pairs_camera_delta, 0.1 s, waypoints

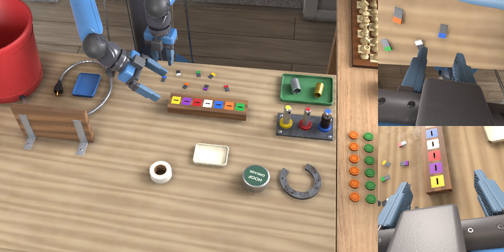R -92 -128 1663, 81 47 36, -18 78 -60, 94. L -84 -219 1781, 5 61 79, -96 -20 22, 40. Camera 1338, -5 -62 -79

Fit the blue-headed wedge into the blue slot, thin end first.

R: position x=+1 y=+18 z=+23 rotation rx=+0.1 ry=+0.0 rz=+0.0 | L: position x=+2 y=+18 z=+22
